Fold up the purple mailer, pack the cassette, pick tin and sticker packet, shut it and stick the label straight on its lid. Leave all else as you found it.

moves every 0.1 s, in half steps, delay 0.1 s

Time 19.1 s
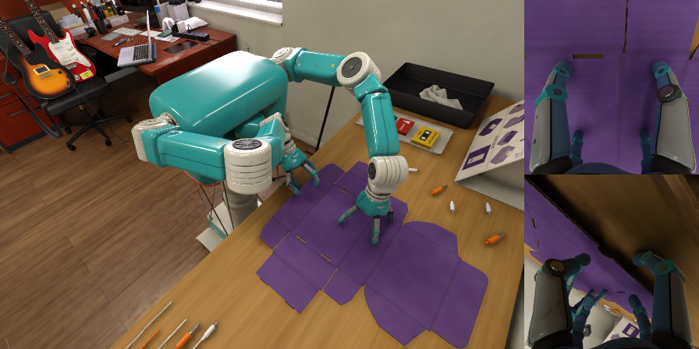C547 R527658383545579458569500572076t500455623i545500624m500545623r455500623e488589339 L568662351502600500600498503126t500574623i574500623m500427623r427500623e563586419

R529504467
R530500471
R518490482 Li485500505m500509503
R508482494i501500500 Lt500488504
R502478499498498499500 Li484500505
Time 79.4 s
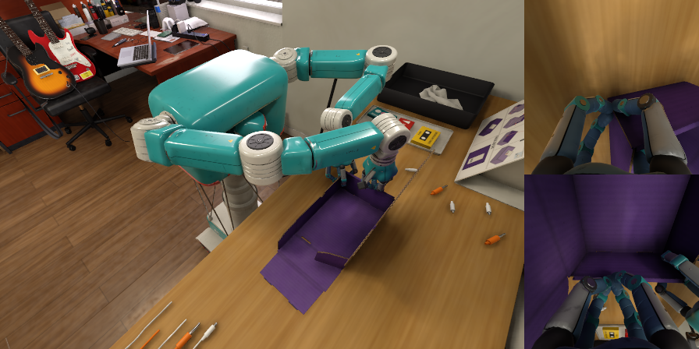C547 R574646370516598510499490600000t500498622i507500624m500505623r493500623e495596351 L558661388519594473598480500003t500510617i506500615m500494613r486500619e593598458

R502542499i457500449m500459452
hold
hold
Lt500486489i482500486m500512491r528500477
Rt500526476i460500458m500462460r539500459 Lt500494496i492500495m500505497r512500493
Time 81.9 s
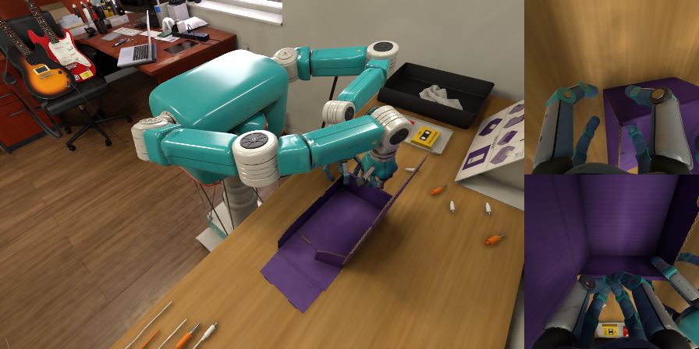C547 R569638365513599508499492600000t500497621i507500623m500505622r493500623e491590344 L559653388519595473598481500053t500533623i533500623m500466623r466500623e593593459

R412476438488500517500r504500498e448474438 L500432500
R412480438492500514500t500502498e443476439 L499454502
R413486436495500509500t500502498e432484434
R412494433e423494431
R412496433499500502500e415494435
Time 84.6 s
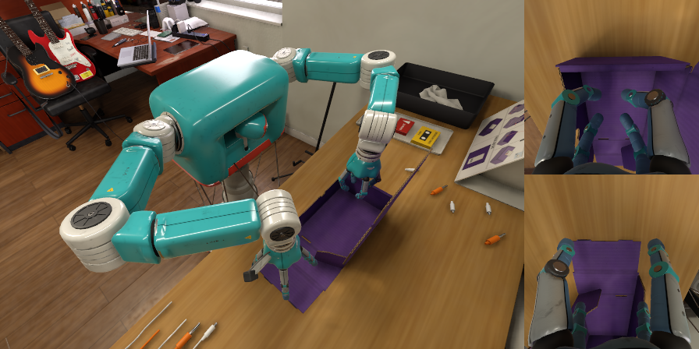C547 R503646313507600506500494600126t500428624i571500625m500571625r428500625e427590304 L561646366499600501600501499038t500526623i527500623m500475623r475500623e581593436

R471546533499500496500i500500499r500500499 L502586499t500496500i496500500m500505500r505500500
R508526536m500501499 L498568501t500496500i496500500m500505500r505500500
R542508521 L498548501t500496500i496500500m500505500r505500500
R563502486501500502500t500501501m500499500 L499538502m500505500r504500500
R572504461 Lt500496501r505500500
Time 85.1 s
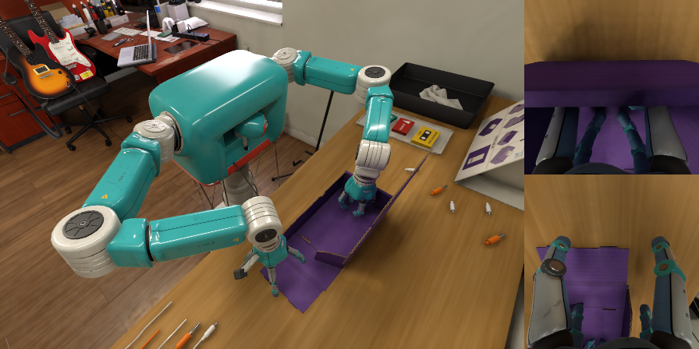C547 R500656319510599505500495600126t500427623i573500624m500573623r427500623e424594303 L563663364501600499600499499027t500521623i523500622m500480623r480500623e581602434

R576502469504500501500 Lr505500500
R559496493499500504500 Lt500496500m500505500r505500500
R516488515490500512500e537482509 Lt500496500i496500501r505500500e500524500
R493486531487502515500m500501499r501500500 Lt500496500m500505500r505500500
R514494544493502510500 Lt500496500m500505500r505500500
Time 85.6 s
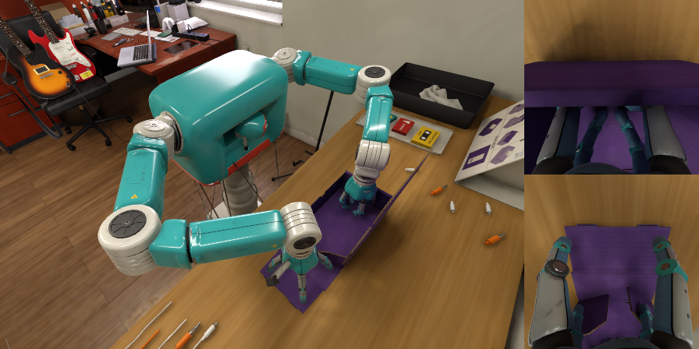C547 R514656316504600504500496600126t500427624i573500623m500572624r427500623e440595305 L563663364501600499600499499021t500518623i521500623m500484623r484500623e581602434

R542502555i499500500 Lt500495500i496500500m500505500r506500500
R553502558m500502499 Li495500500m500505500r506500500
R553500560m500505498r499500499 Lt500495500m500505500r506500500
R553500560 Lt500495500i496500500m500505500r505500500
R553498545m500508497r497500499 Lt500495500i496500500m500505500r505500500
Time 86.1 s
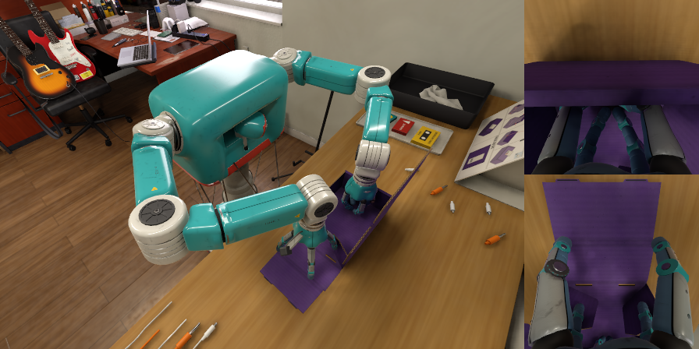C547 R522655330500600500501500600126t500427624i572500623m500568625r429500624e453595309 L563663363502600499600498499012t500515623i518500623m500490623r490500623e581602434

R554498502m500507498e543496524 Lt500495500m500505500r505500500
R536492471r496500499e523492513 Lt500495500i496500501m500505500r506500500
R495472467m500504499e485486493 Lt500495500i496500501
R462454474m500501499 Lt500495500i496500501
R454430472 Lt500495500i495500500
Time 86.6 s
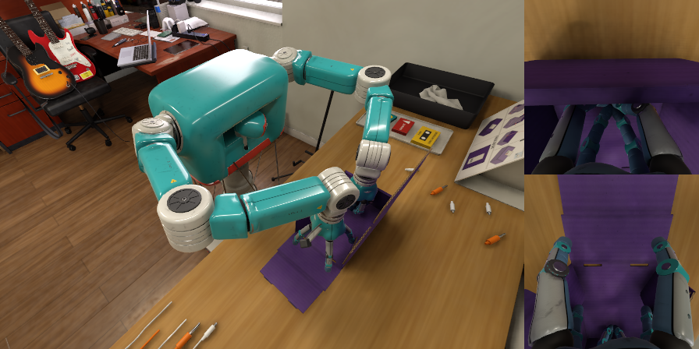C547 R530653331499600500501500600126t500428624i572500623m500576622r426500623e460594313 L563663363501600498600499499002t500509623i514500623m500495624r492500624e581602434

R462436474m500499500 Lt500494500i494500500r505500499
R479464485m500498501r501500500 Lt500495499i494500500
Rm500497501 Li494500499
Lt500494497i492500497m500507496r508500496
R502500499 Lt500480487i474500482m500526481r527500480
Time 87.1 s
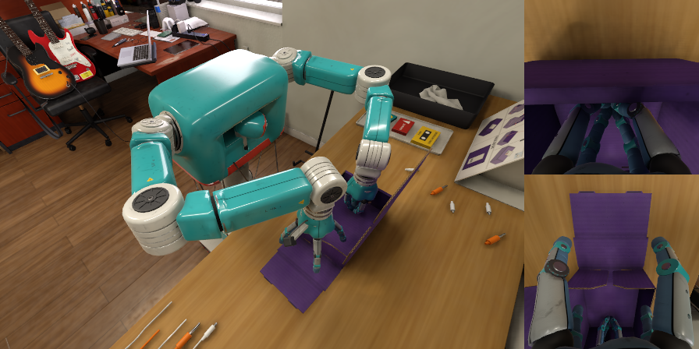C547 R522641326500600500501500600126t500427624i572500623m500574622r427500623e452588309 L563662363501600498600499499000t500507625i509500624m500494624r493500625e581602434

Lt500469474i462500462m500539460r540500459
Lt500466467i459500451m500543448r544500448
R503500497 Lt500467468i460500452m500542449
Li461500454r543500450
Lt500468469m500541450
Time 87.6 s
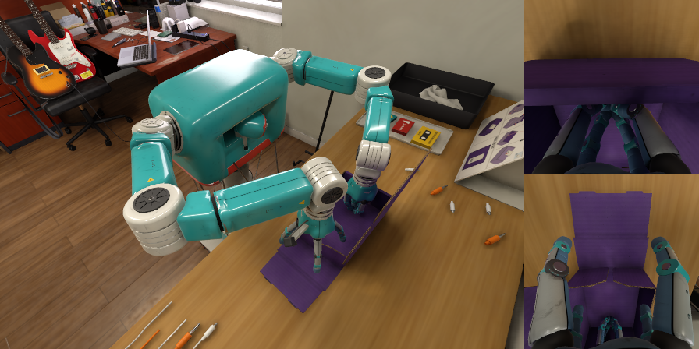C547 R523641326500600500501500600126t500427624i572500623m500573623r427500623e452588309 L563663363501600498600499499000t500504623i506500622m500496623r494500623e581602434

R502500499
hold
Rt500502499i498500500m500498500r503500500
R490498486509510492500t500510499i490500500m500489500r511500500
R474498469522522484500t500511500i488500500m500487500r513500500
R463500457532530478500t500511500i489500500m500488500r512500500
R463500457534532477500t500508500i491500500m500496500r505500500
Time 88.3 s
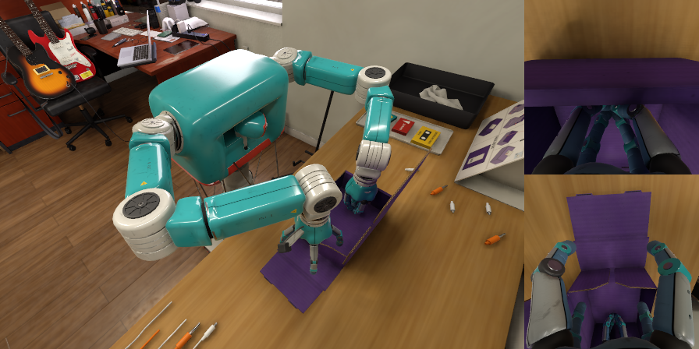C547 R520642323506600507509492599114t500436623i564500624m500563623r436500623e445590307 L563663363501600498600499499000t500504623i506500622m500496623r494500623e581602434

R462500459534534477500t500506500i496500500m500495500r505500500e405518484
R462500459534534479500t500504500i496500500m500496500r504500500
R467508465535532481500t500500501i490500500m500487500r513500500
R474522475538530484500t500495500i500500499m500499500r501500500
R477530480541528489500t500502500i494500500m500494500r506500500
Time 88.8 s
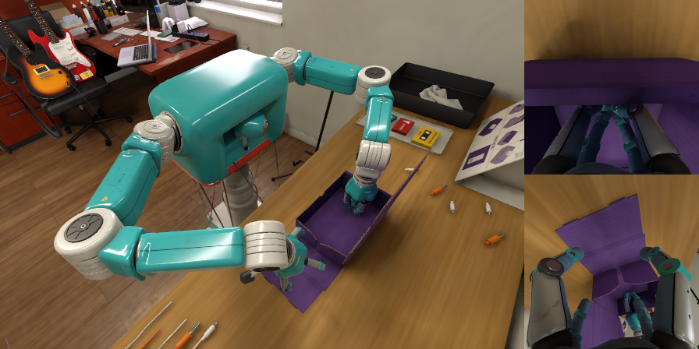C547 R511642313532589532533458585096t500445624i554500624m500554623r446500623e422596303 L563663363501600498600499499000t500504623i506500622m500496623r494500623e581602434

R479530481543528490500t500502499i503500500m500504500r496500500
R479530481543528490500
R478532483541528489500
R485536489528520492500
R495542496512508495500e491522502
